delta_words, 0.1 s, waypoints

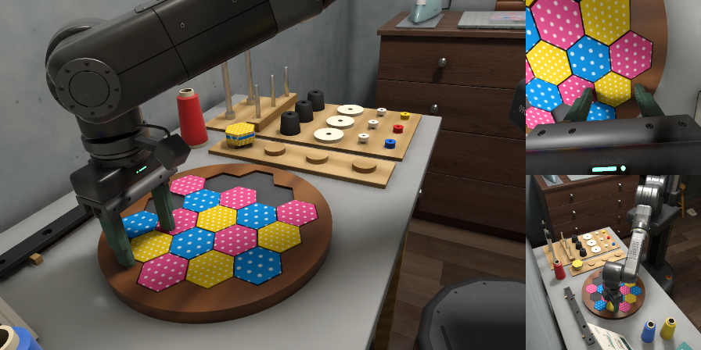R -169 302 371, 0 100 0, -48 0 -88, 64. Camera 334, -4 51 86, 100 7 0

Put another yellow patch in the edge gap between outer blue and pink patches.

R up 20 away 10 tipaway 0
